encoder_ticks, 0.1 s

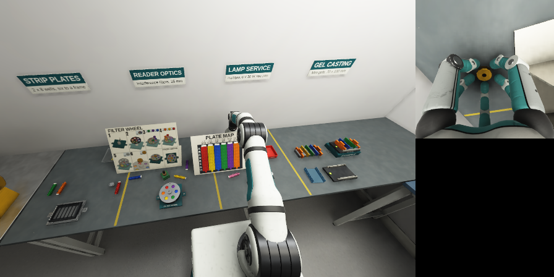R joints 9 69 53 0 58 -119, 761 -107 866, 0 0 -100, -35 94 0, 41, tips 0 -29 147, 27 -9 146, 16 23 147, -17 23 146, -27 -9 146. Torso joints 738. Base. Head -8 45. Camera 25 175 1687, 70 -10 -71, -14 -99 0
2147,2827,2652,2048,2713,689,41,0,-29,147,27,-9,146,16,23,147,-17,23,146,-27,-9,146,738,0,0,2048,1956,2559

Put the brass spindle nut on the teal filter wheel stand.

2147,2827,2652,2048,2713,689,34,0,-24,147,23,-7,146,14,19,147,-14,19,146,-23,-8,146,738,0,0,2048,1956,2560
